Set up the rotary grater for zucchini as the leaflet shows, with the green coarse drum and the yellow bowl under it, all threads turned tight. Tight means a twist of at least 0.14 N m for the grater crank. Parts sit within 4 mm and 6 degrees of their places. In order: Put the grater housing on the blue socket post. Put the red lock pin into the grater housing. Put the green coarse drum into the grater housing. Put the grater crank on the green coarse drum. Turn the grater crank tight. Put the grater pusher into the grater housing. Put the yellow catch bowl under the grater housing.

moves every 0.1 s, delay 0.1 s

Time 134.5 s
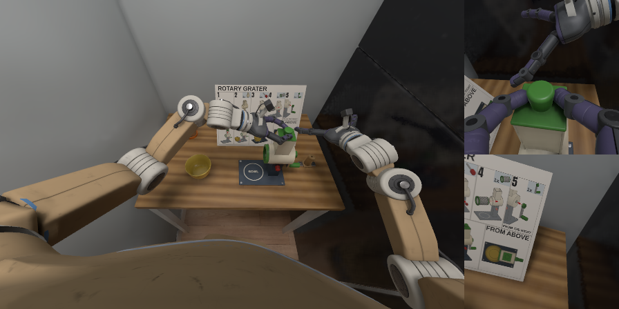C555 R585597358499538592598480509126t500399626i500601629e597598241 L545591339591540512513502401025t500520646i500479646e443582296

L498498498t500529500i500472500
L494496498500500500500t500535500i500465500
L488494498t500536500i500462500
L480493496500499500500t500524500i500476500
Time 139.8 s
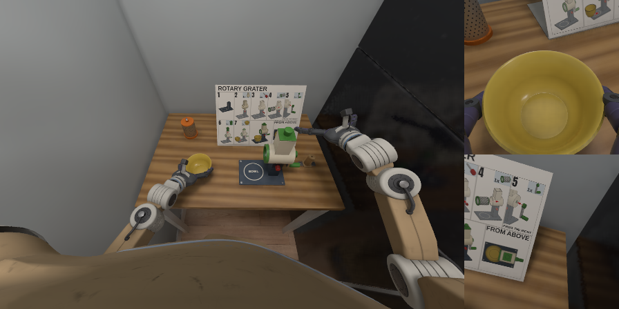C555 R585597358499538592597480509126t500399626i500601629e597598242 L461644340526554580595501469105t500563647i500441647e424604229

L527484499500511500500t500482501i500528500
L542497499500516500500
L551503500500519500500
L553504500500520500500
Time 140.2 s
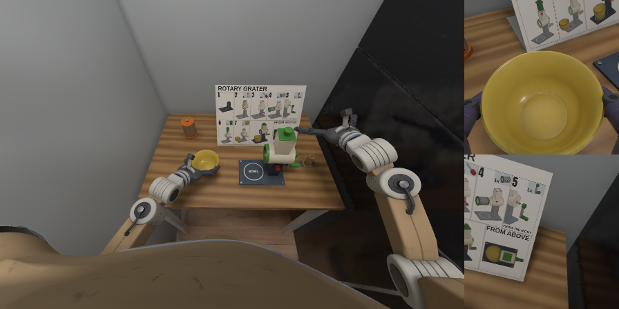C555 R585597358499538592597480509126t500399626i500601629e597598242 L473639340537554576590500456105t500562647i500440647e424605233

L554503501500520500500
L554502501500520499500
L553500500500520499500
L551500499500519499500
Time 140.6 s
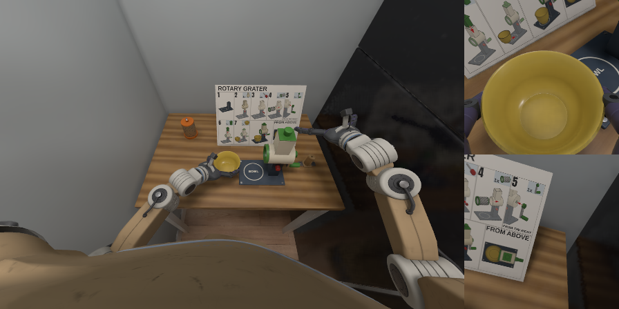C555 R585597358499538592598480509126t500399626i500601629e597598242 L496641340556554562574501433105t500562646i500440647e428606245

L543500499500517500500
L533498499500513500500
L518498499499508500500
L505498499
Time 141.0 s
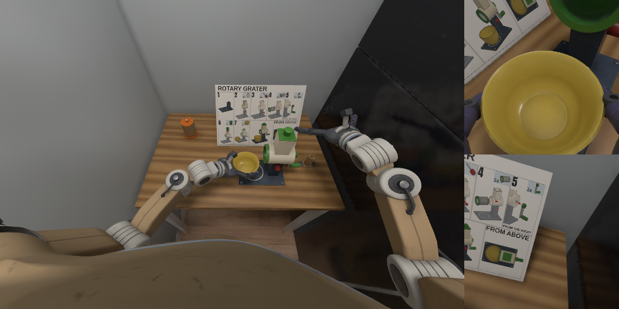C555 R585597358499538592598480509126t500399626i500601629e597598242 L515642340570554547556501417105t500562646i500441647e434605258

hold
hold
L507499500
L514500500501500499500
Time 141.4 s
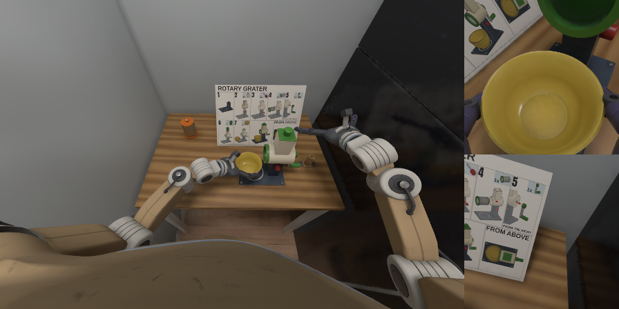C555 R585597358499538592598480509126t500399626i500601629e597598242 L517642339571554545553500415105t500562646i500441647e435604260

L516501499
L514503498
L508504499
L502504499
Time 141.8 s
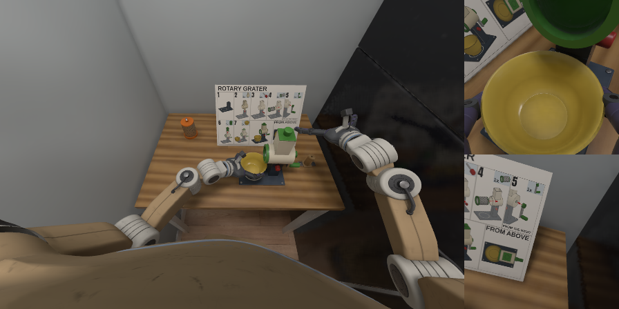C555 R585597358499538592598480509126t500399626i500601629e597598242 L523643340571554545553500415105t500562646i500441647e439603261

L500503499
L499502499
hold
hold
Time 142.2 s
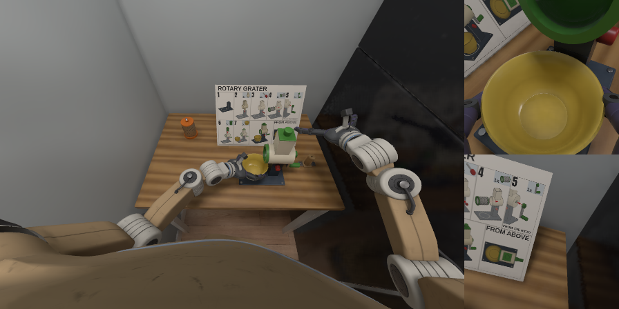C555 R585597358499538592598480509126t500399626i500601629e597598242 L524645340571553545553500415105t500562646i500441647e440603261

L499500499501500500500t500486501i500521501
Lt500495501i500507501
Lt500501500i500499500
L499499499499500500500t500503500i500497500
L499499499t500505500i500495500
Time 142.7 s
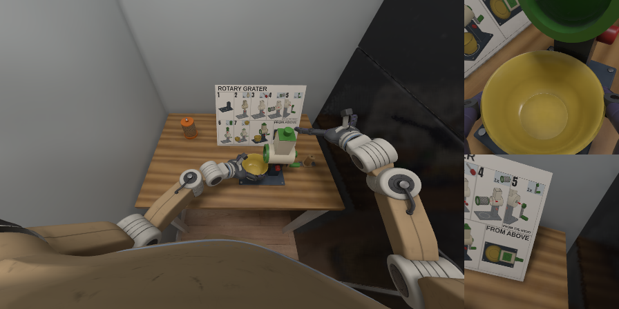C555 R585597358499538592598480509126t500399626i500601629e597598242 L524645340571553546553501415107t500563646i500439647e440603261

L498498499t500509501i500486500
L495496497i500489500
L491492494t500506500
L485488490t500502499
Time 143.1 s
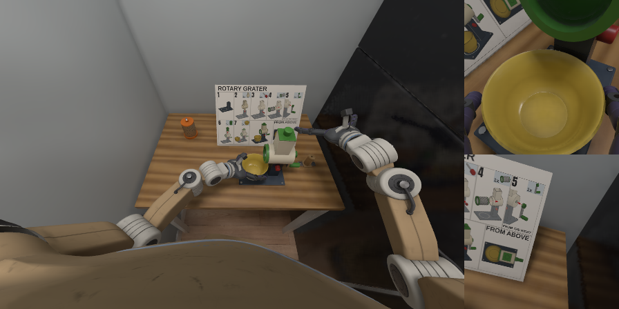C555 R585597358499538592598480509126t500399626i500601629e597598242 L523645339571553545553500415126t500572647i500427647e440603261

L480485487
L472480484
L463475482e469503485
L456473485
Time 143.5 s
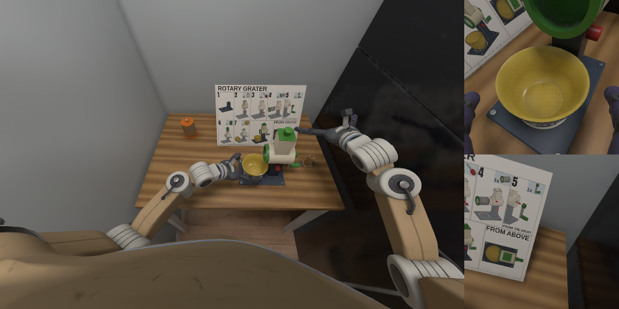C555 R585597358499538592598480509126t500399626i500601629e597598242 L515639334571554545554500416126t500574646i500426647e433605254

L454475490
L458478494
L467483497
L481490499
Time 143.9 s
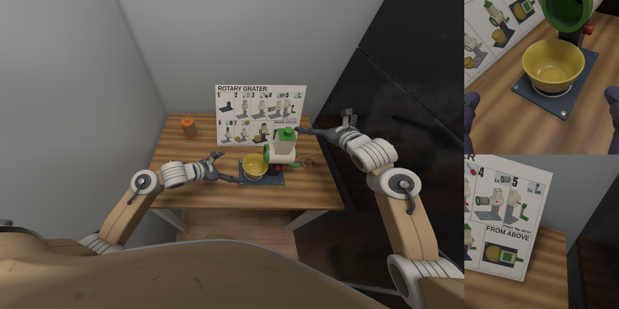C555 R585597358499538592597480509126t500399626i500601629e597598242 L497629330571553546554501416126t500574646i500426647e419605251

L493496499
hold
hold
R504498506
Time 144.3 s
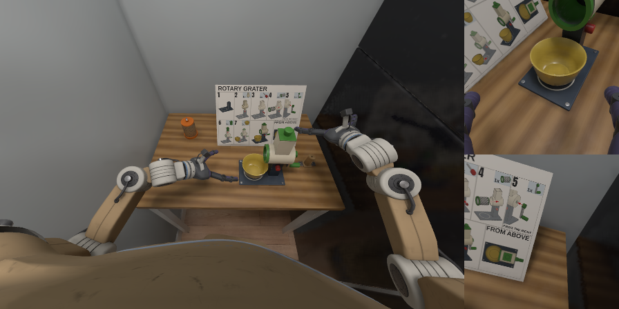C555 R585597358499538592597480509126t500399626i500601629e597598242 L492626329571553545554500416126t500574646i500426647e415604251

R509497514
R511496517500501501500
R510497515
R506497508500501500500
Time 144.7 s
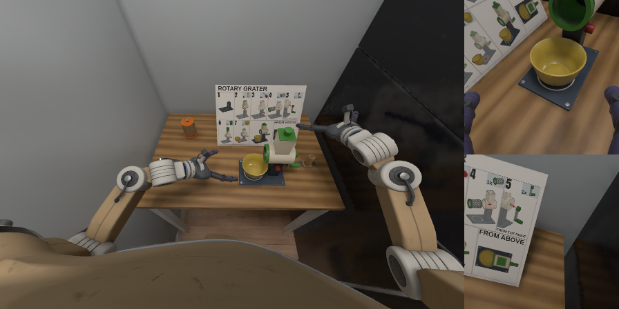C555 R588597363500538592598480509126t500399626i500601629e597596246 L492626329571553545554500416126t500574646i500426647e415604251

R502498502
hold
hold
hold
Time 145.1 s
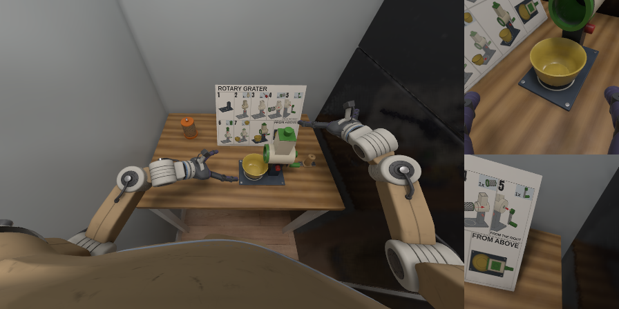C555 R589596366500538592598480508126t500399626i500601629e598595248 L492626329571553545554500416126t500574646i500426647e414604251

hold
hold
hold
hold
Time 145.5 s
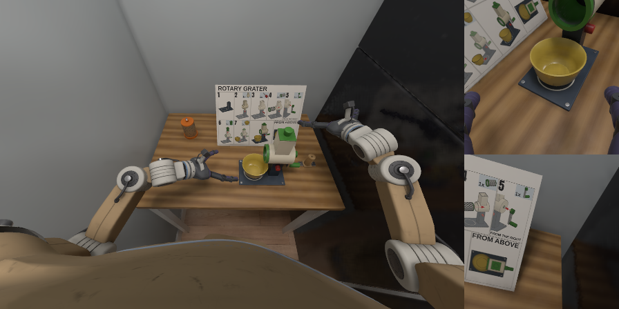C555 R589596366500538592598480508126t500399626i500601629e597595248 L492626329571553545553500416126t500574646i500426647e414604251

hold
